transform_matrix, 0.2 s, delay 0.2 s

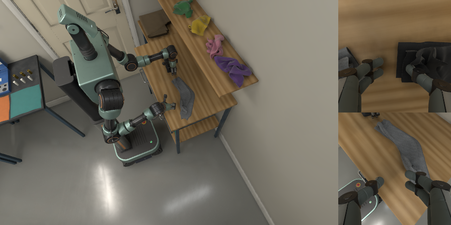R 379 -150 933, 46 41 -79, 78 -62 13, 39, tips 0 -29 146, 12 27 147, -12 28 147. L 544 200 825, 0 4 -100, 19 98 4, 42, tips 0 30 145, 12 -29 147, -12 -29 147. Base. Camera 206 -791 2148, 11 43 -90, 93 -37 -6
right matrix: 0.435 0.776 0.458 0.379 0.668 -0.618 0.413 -0.150 0.603 0.126 -0.787 0.933; gripper: 0.039; thumb: 0.000 -0.029 0.146; index: 0.012 0.027 0.147; middle: -0.012 0.028 0.147
left matrix: -0.982 0.190 0.001 0.544 0.190 0.981 0.036 0.200 0.006 0.035 -0.999 0.825; gripper: 0.042; thumb: 0.000 0.030 0.145; index: 0.012 -0.029 0.147; middle: -0.012 -0.029 0.147
base: 0.000 0.000 0.000

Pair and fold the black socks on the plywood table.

right matrix: 0.434 0.776 0.458 0.379 0.669 -0.618 0.413 -0.150 0.603 0.127 -0.787 0.933; gripper: 0.040; thumb: 0.000 -0.029 0.145; index: 0.012 0.028 0.147; middle: -0.012 0.028 0.146
left matrix: -0.982 0.190 0.002 0.547 0.190 0.981 0.035 0.216 0.005 0.034 -0.999 0.823; gripper: 0.043; thumb: 0.000 0.031 0.146; index: 0.012 -0.030 0.147
